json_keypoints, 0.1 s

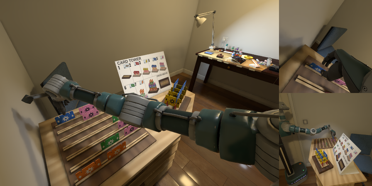R 789 -285 92, 1 -1 -100, 87 -50 1, 16, tips 15 31 124, 23 62 125, 6 62 125, -10 40 66, -22 39 59. Base. Camera 253 30 544, 29 -78 -56, -93 -36 2
{"arm": {"points": [788.8, -284.4, 212.0, 773.8, -276.1, 91.9, 805.2, -294.1, 92.1], "thumb": [14.6, 31.1, 124.1], "index": [23.3, 62.3, 125.3], "middle": [5.8, 62.3, 125.2], "ring": [-9.8, 40.2, 65.6], "little": [-21.5, 39.5, 59.1]}, "base": [0.0, 0.0, 0.000]}

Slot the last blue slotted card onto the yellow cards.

{"arm": {"points": [789.2, -283.9, 195.5, 777.5, -277.6, 75.4, 802.0, -291.6, 75.6], "thumb": [14.6, 35.1, 124.1], "index": [23.3, 57.3, 125.3], "middle": [6.8, 57.3, 125.1], "ring": [-9.8, 40.2, 65.7], "little": [-21.4, 39.5, 58.8]}, "base": [0.1, 0.0, 0.000]}
